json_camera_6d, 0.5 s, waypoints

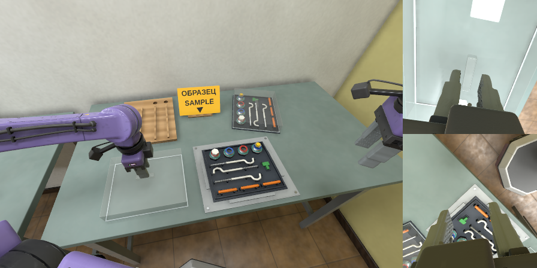R 377 40 399, 0 67 74, -41 68 -61, 50. L -181 113 554, 1 67 75, 18 73 -66, 26. Base. Camera 1434, 0 -67 -74
{"right": {"position": [0.377, 0.040, 0.399], "rotation": [0.913, 0.303, -0.273, -0.408, 0.678, -0.611], "gripper": 0.050}, "left": {"position": [-0.181, 0.113, 0.554], "rotation": [0.984, -0.142, 0.110, 0.179, 0.732, -0.658], "gripper": 0.026}, "base": [0.000, 0.000, 0.000]}

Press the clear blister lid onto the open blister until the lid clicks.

{"right": {"position": [0.378, 0.040, 0.400], "rotation": [0.913, 0.303, -0.273, -0.408, 0.678, -0.611], "gripper": 0.050}, "left": {"position": [-0.184, 0.124, 0.565], "rotation": [0.985, -0.129, 0.118, 0.174, 0.733, -0.658], "gripper": 0.026}, "base": [0.000, 0.000, 0.000]}
